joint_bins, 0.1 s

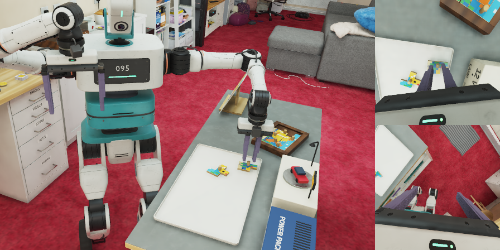R joints 117 34 -78 92 -64 115 -114, 409 -162 347, 0 0 -100, 0 -100 0, 128. L joints 91 91 -98 111 -93 83 1, 354 465 47, 1 0 -100, 33 94 0, 28. Torso joints 301. Base. Camera 1351 -137 825, -82 28 -50, 28 96 7

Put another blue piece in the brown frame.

128 128 128 128 128 128 128 255 126 128 127 128 127 126 128 55 128 128 128 128
